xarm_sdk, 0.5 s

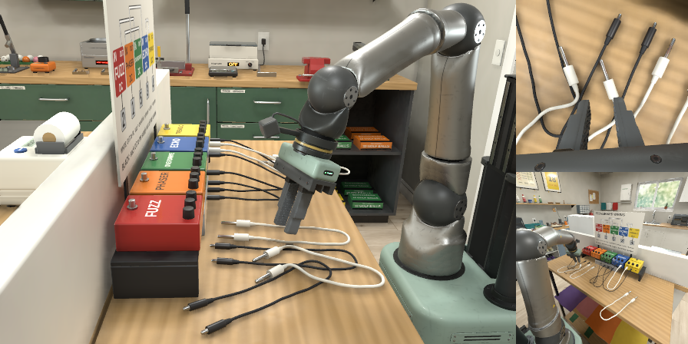R 432 266 66, 29 12 -95, 40 -92 0, 24. Camera 536 941 409, -7 -93 -35, -100 7 3
arm.set_servo_cartesian([432.3, 265.7, 66.4, 179.8, -18.2, 23.6])
arm.set_gripper_position(185)

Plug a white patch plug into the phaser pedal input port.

arm.set_servo_cartesian([446.8, 262.8, 65.9, 179.9, -20.1, 26.9])
